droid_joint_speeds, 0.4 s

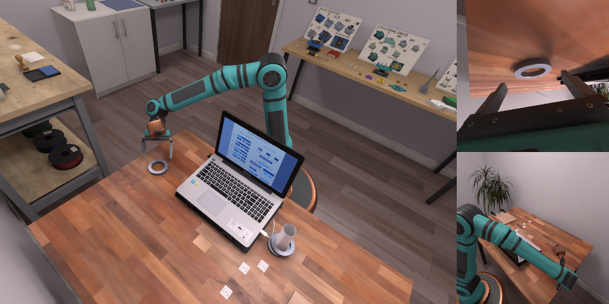R joints 69 12 111 49 76 -122, 435 -526 48, 63 40 -67, -53 85 0, 110. Base. Camera 1045 27 916, -66 -23 -71, -42 90 11

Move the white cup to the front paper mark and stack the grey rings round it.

[-0.09, 0.03, 0.07, 0.06, -0.12, -0.03, 0.00, 0.000, 0.000, 0.000]
